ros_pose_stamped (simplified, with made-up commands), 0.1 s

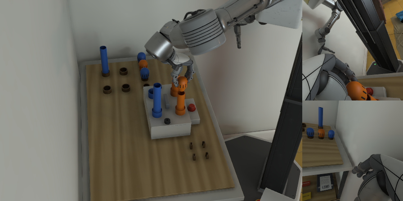R 275 -204 900, 5 33 -94, 99 -11 1, 104, tips 9 -10 133, 25 112 135, 7 113 135, -11 113 131. L 328 334 1050, 0 0 -100, 45 89 0, 34, tips 14 -25 134, 26 -75 135, 6 -74 135, -11 -46 60. Base. Camera -49 1509 2079, 29 -68 -68, -92 -39 -1
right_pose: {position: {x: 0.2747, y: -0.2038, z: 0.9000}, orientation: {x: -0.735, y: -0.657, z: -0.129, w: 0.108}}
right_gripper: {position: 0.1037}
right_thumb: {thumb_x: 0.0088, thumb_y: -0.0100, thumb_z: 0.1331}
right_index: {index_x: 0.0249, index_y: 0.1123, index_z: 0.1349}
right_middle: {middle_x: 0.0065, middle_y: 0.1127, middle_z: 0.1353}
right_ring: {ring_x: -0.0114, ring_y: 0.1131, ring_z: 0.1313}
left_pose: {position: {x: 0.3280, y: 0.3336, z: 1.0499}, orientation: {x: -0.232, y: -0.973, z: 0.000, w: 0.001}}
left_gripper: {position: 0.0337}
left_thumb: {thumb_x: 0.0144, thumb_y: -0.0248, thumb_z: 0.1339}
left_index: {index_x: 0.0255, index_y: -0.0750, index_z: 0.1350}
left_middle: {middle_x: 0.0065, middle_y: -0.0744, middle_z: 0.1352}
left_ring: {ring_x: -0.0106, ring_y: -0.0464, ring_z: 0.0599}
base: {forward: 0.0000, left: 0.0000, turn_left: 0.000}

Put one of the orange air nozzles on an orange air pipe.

right_pose: {position: {x: 0.2745, y: -0.2040, z: 0.9000}, orientation: {x: -0.735, y: -0.657, z: -0.129, w: 0.108}}
right_thumb: {thumb_x: 0.0088, thumb_y: -0.0099, thumb_z: 0.1331}
right_index: {index_x: 0.0249, index_y: 0.1122, index_z: 0.1349}
right_middle: {middle_x: 0.0065, middle_y: 0.1127, middle_z: 0.1354}
right_ring: {ring_x: -0.0114, ring_y: 0.1130, ring_z: 0.1314}
left_pose: {position: {x: 0.3277, y: 0.3332, z: 1.0481}, orientation: {x: -0.232, y: -0.973, z: 0.000, w: 0.001}}
left_gripper: {position: 0.0190}
left_thumb: {thumb_x: 0.0154, thumb_y: -0.0538, thumb_z: 0.1249}
left_index: {index_x: 0.0238, index_y: -0.0613, index_z: 0.1311}
left_middle: {middle_x: 0.0061, middle_y: -0.0595, middle_z: 0.1294}
left_ring: {ring_x: -0.0106, ring_y: -0.0462, ring_z: 0.0601}
base: {forward: -0.0001, left: 0.0001, turn_left: 0.000}
